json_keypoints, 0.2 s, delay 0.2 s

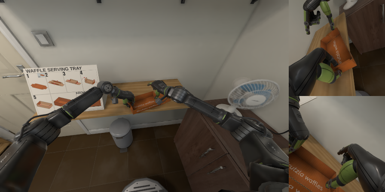R 605 -124 109, 51 23 -83, 74 37 56, 62, tips 15 -6 124, 15 99 126, 6 44 75, -10 40 66, -21 39 60. L 560 30 33, 1 -6 -100, -36 93 -6, 0, tips 17 -38 123, 17 -54 124, 7 -45 63, -10 -43 56, -22 -41 51. Base. Head -7 42. Camera 106 -11 525, 74 -9 -67, -12 -99 0
{"right": {"points": [543.6, -151.7, 208.5, 574.4, -139.2, 86.1, 635.5, -109.0, 132.2], "thumb": [15.4, -5.9, 124.1], "index": [15.3, 99.1, 125.5], "middle": [5.8, 43.8, 74.9], "ring": [-10.1, 40.2, 66.4], "little": [-21.0, 38.9, 60.0]}, "left": {"points": [558.7, 37.6, 152.8, 556.3, 39.1, 32.5, 563.6, 20.5, 33.7], "thumb": [16.7, -38.4, 122.9], "index": [16.8, -53.7, 123.9], "middle": [6.6, -44.9, 62.6], "ring": [-10.0, -43.0, 56.0], "little": [-21.8, -41.5, 50.7]}, "base": [0.0, 0.0, 0.000], "head": [-0.121, 0.732]}

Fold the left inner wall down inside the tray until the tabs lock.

{"right": {"points": [543.2, -151.6, 208.9, 573.9, -139.1, 86.3, 635.3, -108.8, 132.7], "thumb": [15.5, -6.8, 124.2], "index": [15.2, 98.9, 125.6], "middle": [5.9, 43.8, 75.0], "ring": [-10.1, 40.4, 67.2], "little": [-20.8, 38.8, 60.4]}, "left": {"points": [561.9, 42.4, 151.7, 559.8, 44.0, 31.3, 563.4, 24.4, 32.6], "thumb": [16.7, -57.9, 114.9], "index": [19.7, -35.2, 114.9], "middle": [6.6, -45.4, 63.1], "ring": [-10.2, -43.3, 55.7], "little": [-21.4, -41.3, 51.2]}, "base": [0.2, 0.1, 0.000]}
